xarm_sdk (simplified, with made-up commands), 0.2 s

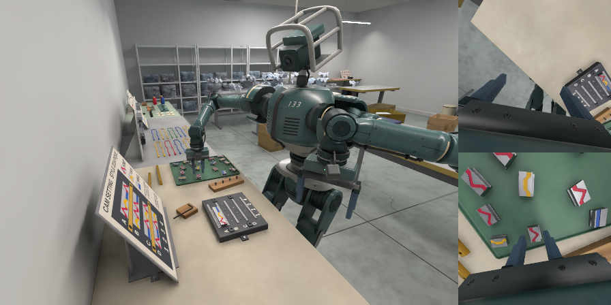R 341 -335 43, 1 1 -100, -95 31 -1, 34. L 297 349 232, 0 0 -100, 39 -92 0, 110. Base. Camera 752 634 574, -49 -79 -38, -85 53 0
right.set_servo_cartesian([340.8, -335.2, 43.1, -179.7, 0.4, -107.9])
right.set_gripper_position(265)
left.set_servo_cartesian([297.3, 349.2, 232.4, 179.9, -0.2, 23.2])
left.set_gripper_position(850)
base.move(0.0, 0.0, 0.0)

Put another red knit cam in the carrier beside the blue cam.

right.set_servo_cartesian([342.2, -334.0, 35.6, -180.0, 0.4, -108.9])
base.move(-0.2, 0.0, 0.0)
